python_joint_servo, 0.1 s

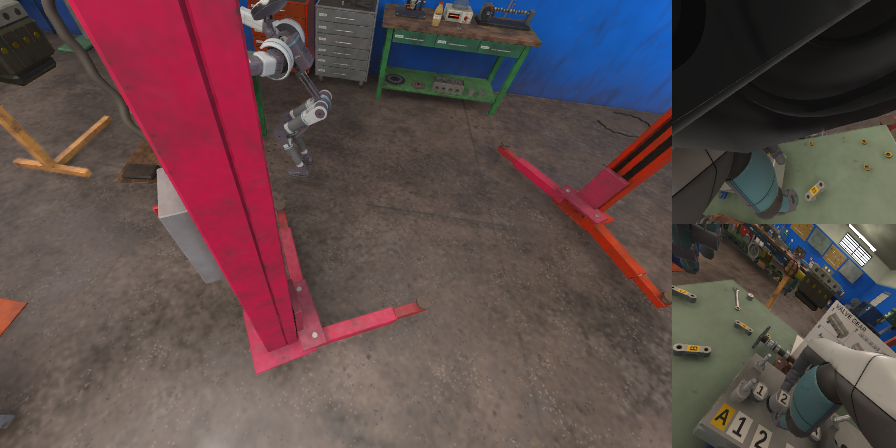R joints 137 17 -89 119 66 -100 97, 615 127 139, 0 -9 -100, 100 1 -1, 13, tips 22 35 153, 23 81 154, 9 56 79. L joints 141 58 -91 85 135 -115 -112, 669 365 223, 4 -9 -100, 87 49 0, 27, tips 21 -25 153, 22 -91 155, 9 -54 92. Torso joints 289. Base. Camera -540 2121 1148, 4 -60 -80, -99 -14 6
right.servo_j([2.390, 0.290, -1.555, 2.069, 1.151, -1.740, 1.688])
right.gripper.move(0.013)
right.move_thumb(0.022, 0.035, 0.153)
right.move_index(0.023, 0.081, 0.154)
right.move_middle(0.009, 0.056, 0.079)
left.servo_j([2.454, 1.004, -1.591, 1.487, 2.349, -1.999, -1.948])
left.gripper.move(0.027)
left.move_thumb(0.021, -0.025, 0.153)
left.move_index(0.022, -0.091, 0.155)
left.move_middle(0.009, -0.054, 0.092)
torso.move(0.289)
base.move(0.000, 0.000, 0.000)

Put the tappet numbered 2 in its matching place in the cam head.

right.servo_j([2.381, 0.292, -1.561, 2.073, 1.139, -1.733, 1.684])
right.gripper.move(0.000)
right.move_thumb(0.023, 0.045, 0.151)
right.move_index(0.025, 0.070, 0.152)
right.move_middle(0.009, 0.055, 0.080)
left.move_index(0.022, -0.090, 0.155)
left.move_middle(0.009, -0.055, 0.092)
